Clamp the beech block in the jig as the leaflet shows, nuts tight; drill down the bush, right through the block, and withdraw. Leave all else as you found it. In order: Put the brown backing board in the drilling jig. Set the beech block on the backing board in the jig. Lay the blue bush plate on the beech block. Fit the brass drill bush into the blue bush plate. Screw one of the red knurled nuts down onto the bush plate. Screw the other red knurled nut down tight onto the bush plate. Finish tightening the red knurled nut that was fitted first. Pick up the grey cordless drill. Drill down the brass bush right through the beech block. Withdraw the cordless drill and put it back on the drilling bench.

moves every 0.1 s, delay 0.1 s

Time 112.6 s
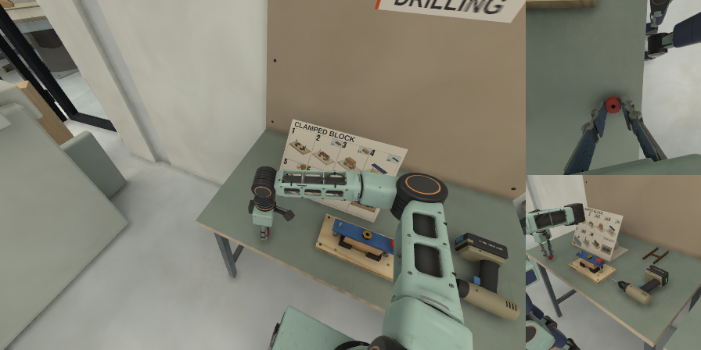C549 R499679346500600500481500402031e582594322 E526549

R514454499500489500500e515475493
R520460499499481500500
R524470499499474499500e518483488
R526479499499470499500e520489486
R526485499499470499500e521494485
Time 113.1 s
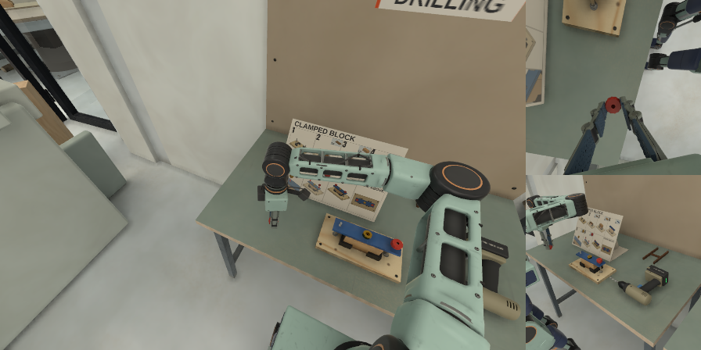C549 R508657346500600500508500400031e591582317 E526549

R526488499500469500500e520496484
R526490499500469500500e518495484
R526491499500470499500e517495484
R525492499500470499500e515497485
R525492500500470499500e516498484
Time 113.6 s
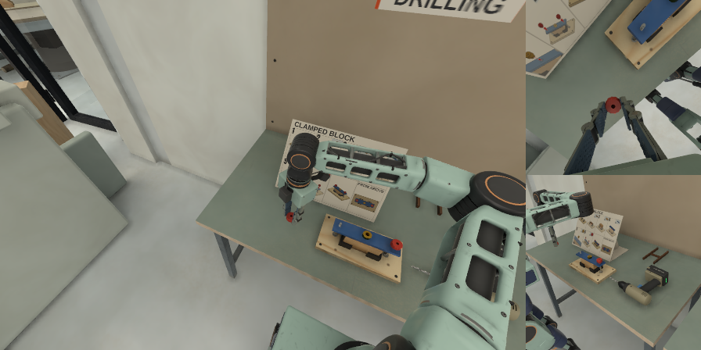C549 R522651346500600500562501421031e602579308 E526549

R525493500499469500500e515500484
R525494499499469500500e515500483
R525494499500470499500e513499484
R526494499500470499500e513500483
R527495499500470500500e515500480
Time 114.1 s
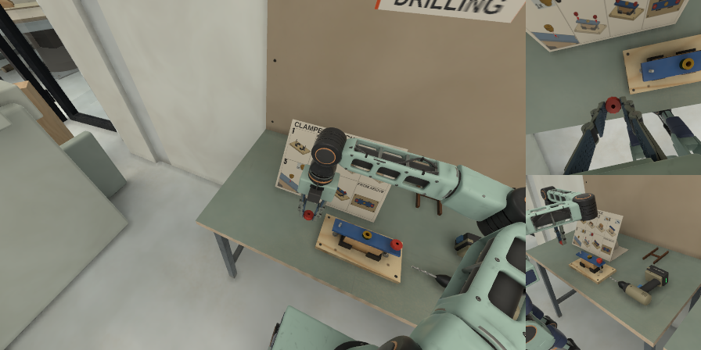C549 R536647345500600500595500468031e611579299 E526549

R528495499500470500500e514501480
R529496499500469499500e513501480
R532498499500470499500e513502478
R534499499500471500500e512504478
R533506499500477500500e512509478
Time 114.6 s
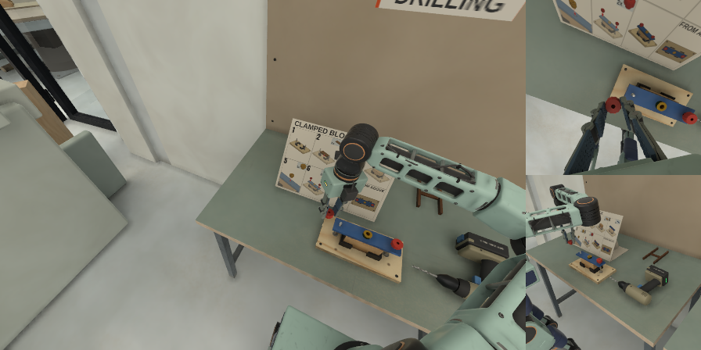C549 R552644345500600500597500526031e619579287 E526549

R529514499500485499500
R517517500500492499500
R506515500
R501511500
R500505500500500500500
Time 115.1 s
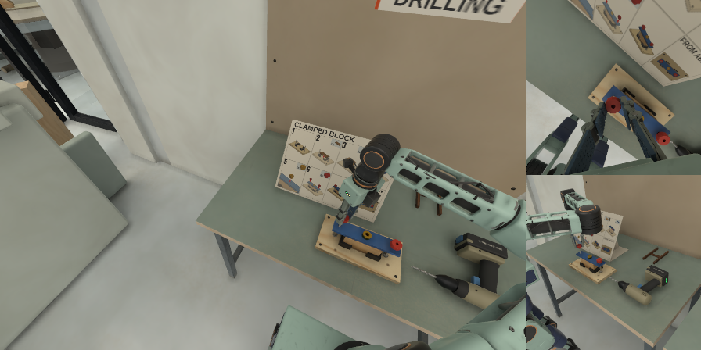C549 R564652344500600500587500550031e623585279 E526549

R500502500
hold
hold
hold
R500503499500498500500
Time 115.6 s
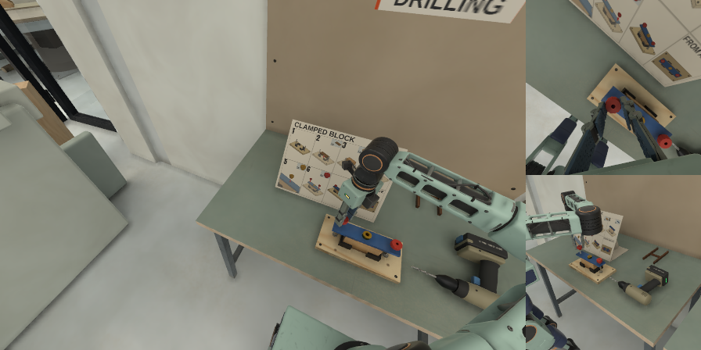C549 R564653345500600500587500550031e623585279 E526549

R500507499500496501500
R500508499500496501500e502508499
R500508500500497500500
R500507500
R500508499
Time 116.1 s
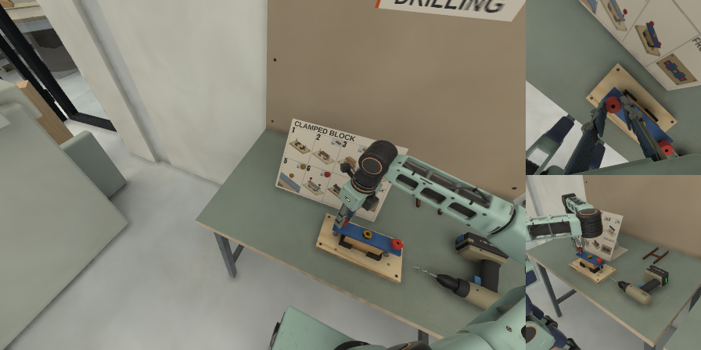C549 R564656344499600500584501554031e623587278 E526549

R500507499
R500506500
hold
hold
R500504499499523500500e500505500
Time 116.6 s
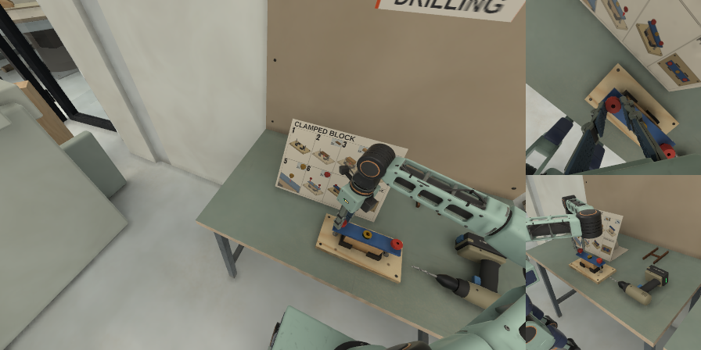C549 R564658345499600500584500554031e623588279 E526549

R500504499499546501500e500507499
R500503499500554501500e500507498
R501502500500555500500
R501502500499555500500e500504500
R501502500499555500500
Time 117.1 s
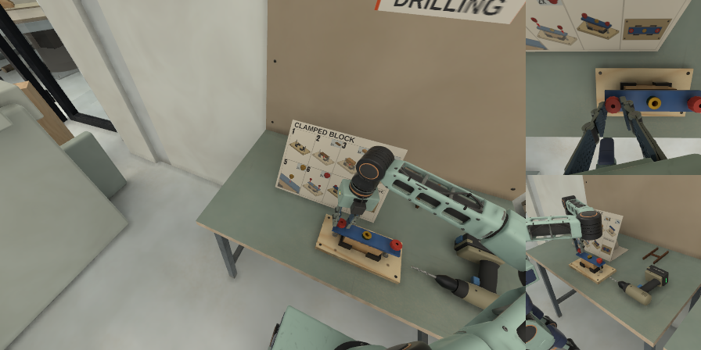C549 R564660344499600501596501472030e623590278 E526549

R502502500499555500500e500505500
R502502499499556500500e501507498
R502502499499556500500e501506498
R502502499499555500500e501504498
R503502499499556500500e500505499
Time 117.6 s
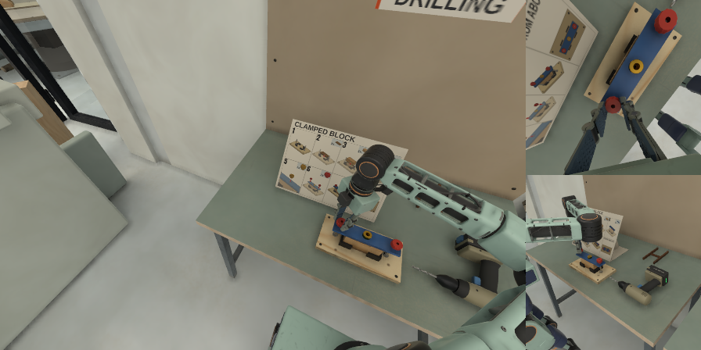C549 R564659345499600500525501403030e623592278 E526549

R503502498499556500500e500504499
R503502498499555500500e500504499
R503502498499555500500e500505499
R503502497499555500500e500507498
R502502497499555500500
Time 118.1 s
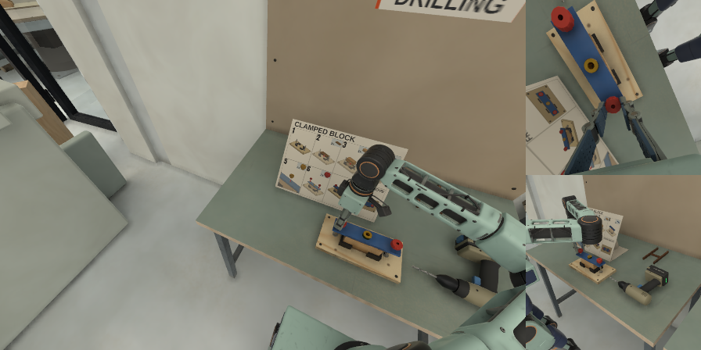C549 R564659345499600501429500429030e623594278 E526549

R502501497498556500500e499505501
R502501497498555501500
R502501496498555501500e501489500
R501501496499556501500e502489498
R501501496499555500500e500496500
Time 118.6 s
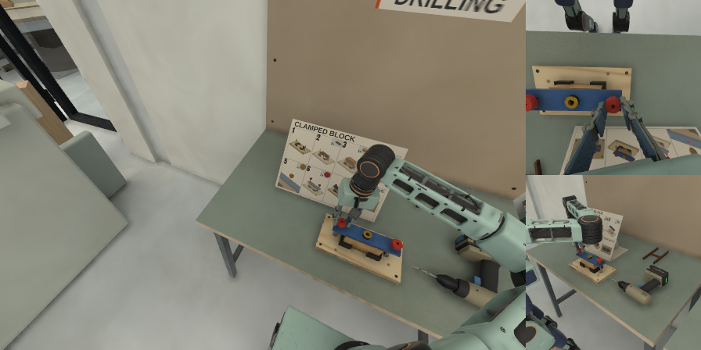C549 R564659345499600501404499527030e623594278 E526549

R500501496498554501500e500504499
R500501497498555501500e499505501
R500501497499555501500e500505499
R500501497499555500500e500506499
R500501497499555501500
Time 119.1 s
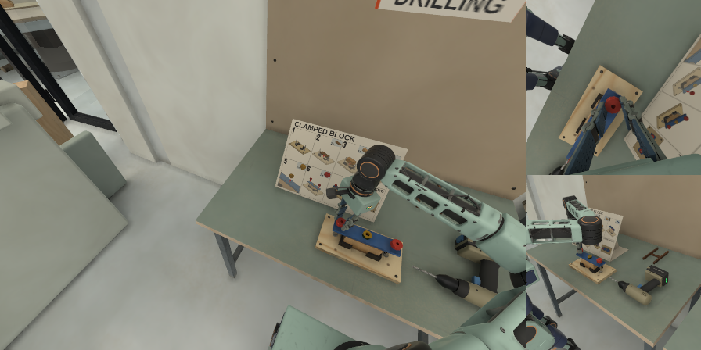C549 R565659345499600501474499597030e623594278 E526549

R499501498499554501500e500505499
R499501498499551501500e499508500
R499501498499532501500
R500501499499511501500
hold
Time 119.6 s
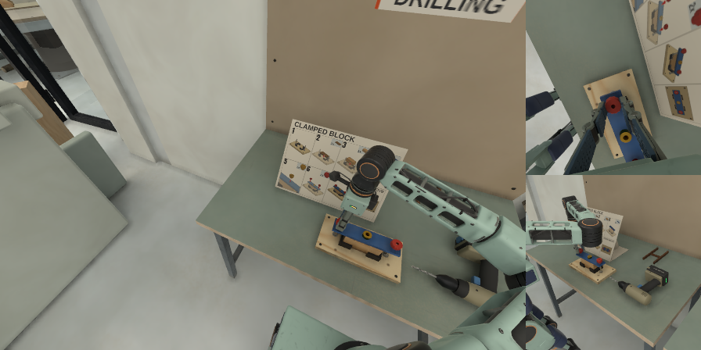C549 R564659344499600501551500586030e623597278 E526549

hold
R500501499499500500516
hold
hold
hold
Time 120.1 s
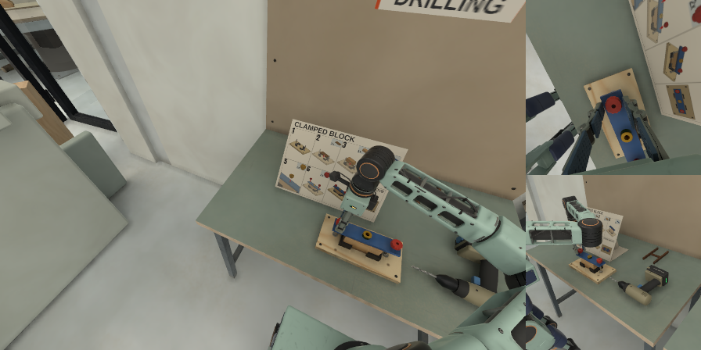C549 R565660344499600500551500586046e623597278 E526549

R499499500500488500500
R499500500500466500500e500496501
R500500500500451500500e501497499
R501500500500446500500e501497499
R501500500500445500500e501497499
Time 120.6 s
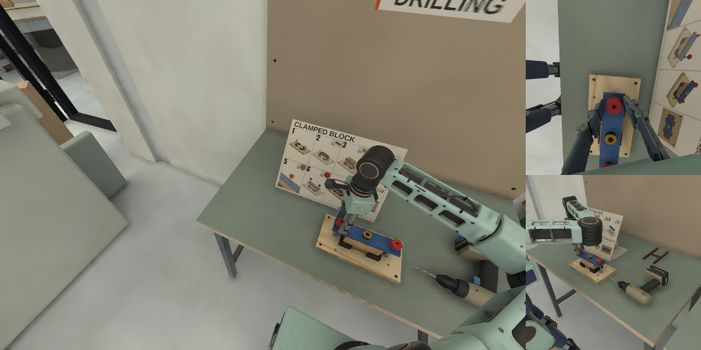C549 R564660344499600500499500600046e623596278 E526549

R500500500500445500500
R500500500500445500500e501493500
R500500500500445500500e500497501
R500500500500446500500e501498499
R500500500501446500500e499497501
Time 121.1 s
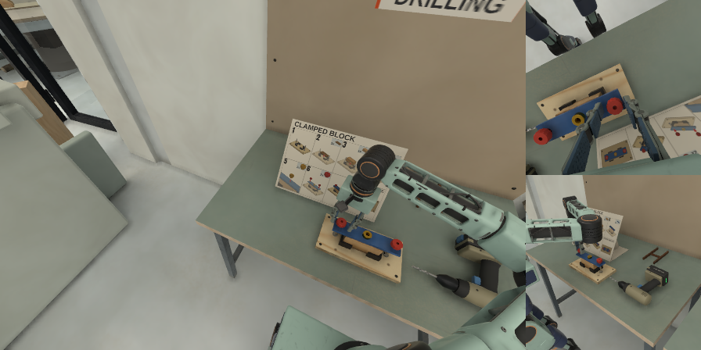C549 R565659344499600500413499549046e623593278 E526549

R500500500501445500500e500495500
R500500500500446500500e501496499
R500500500500445500500e500498500
R500500500500445500500e499497502
R500500500500446499500e501497500
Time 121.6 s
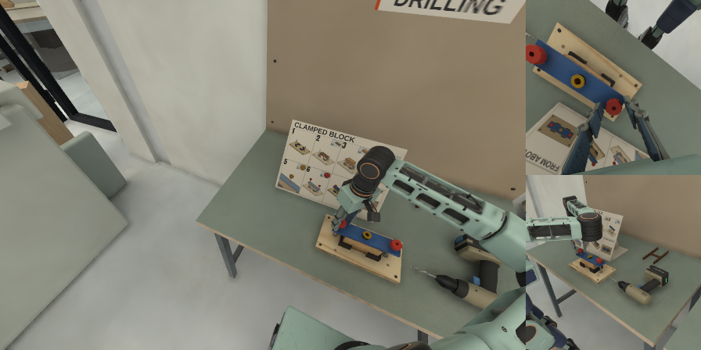C549 R565660344499600500414499449046e623592278 E526549

R500500500501446499500
R500500500500446500500e501497499
R500500500500445500500e500500500
R500500500500446500500e501499499
R500500500500446500500e501497499
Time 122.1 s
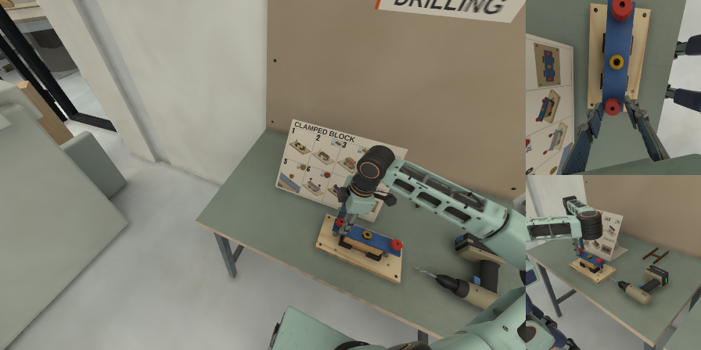C549 R564659344499600500501500400046e623589278 E526549

R500499500501445500500e499497501
R500500500501445500500e499497501
R500500500500446500500e501498499
R501500500500446500500e500498500
R500500500500446500500e501498499
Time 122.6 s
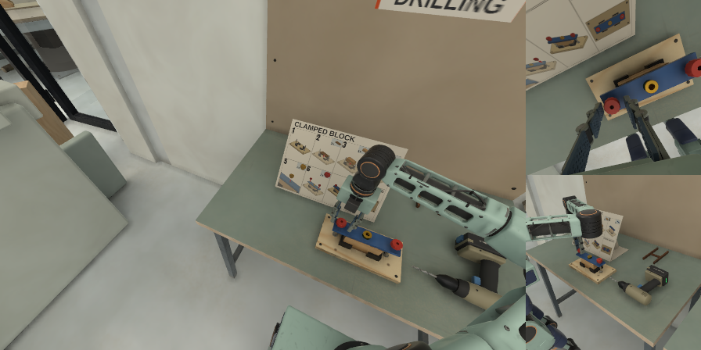C549 R565659344499600500587501450046e623588278 E526549

R500500500501445500500e499498501
R500500500501445500500e499499501
R500500500500446500500
R500500500500458500475
R500500500500480500500
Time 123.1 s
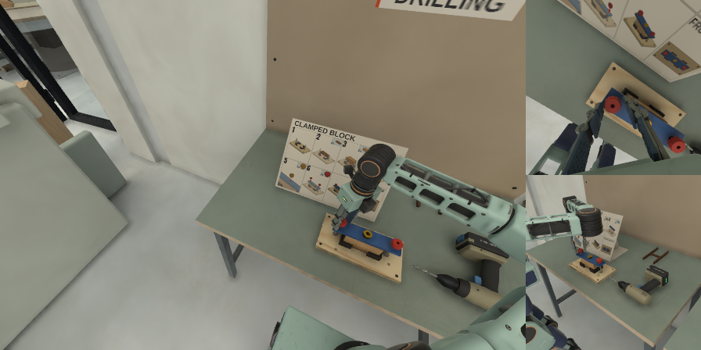C549 R565658344499600500588501548046e623585278 E526549

hold
R500500500500500500500
hold
hold
R500500500500512500500
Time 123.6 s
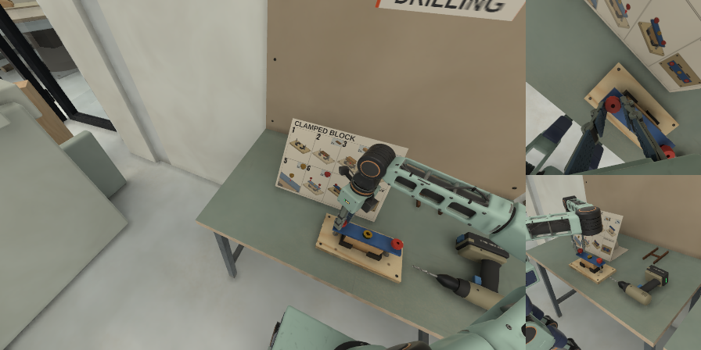C549 R565658344499600500583501556032e623584279 E526549

R500500500500535500500
R500500500500550500500
R501500500500554500500
R501500501500554500500
R502500501500555500500
